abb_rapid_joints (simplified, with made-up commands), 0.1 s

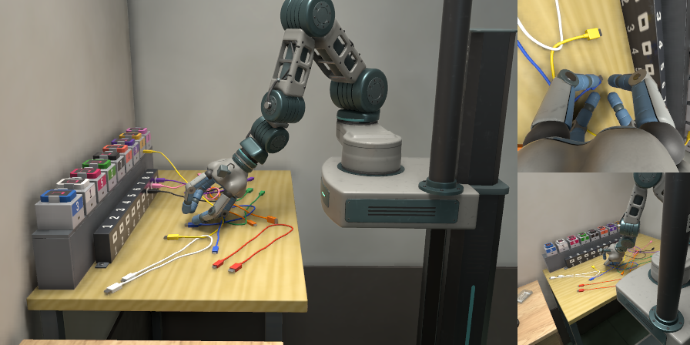R joints 85 -128 39 131 25 -26 108, 478 29 31, 68 11 -72, 39 -89 23, 28, tips 0 -24 158, 24 0 158, 0 24 158, -23 0 158. Torso joints 594. Base. Camera 267 1257 479, 5 -96 -27, -100 -5 0
MoveAbsJ [85.1,-127.9,38.6,131.1,25.1,-26.1,107.7], v10, fine, tool0;
g_MoveTo 28.3;
Set_thumb [0.0,-23.8,157.7];
Set_index [23.7,0.0,157.8];
Set_middle [0.0,23.5,157.6];
Set_ring [-23.4,0.0,157.8];
Set_torso [593.9];
Set_base [0.0,0.0,0.0];

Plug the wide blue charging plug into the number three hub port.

MoveAbsJ [85.1,-127.9,39.5,130.7,25.3,-26.6,108.1], v40, fine, tool0;
Set_middle [0.0,23.6,157.5];
Set_ring [-23.5,0.0,157.8];
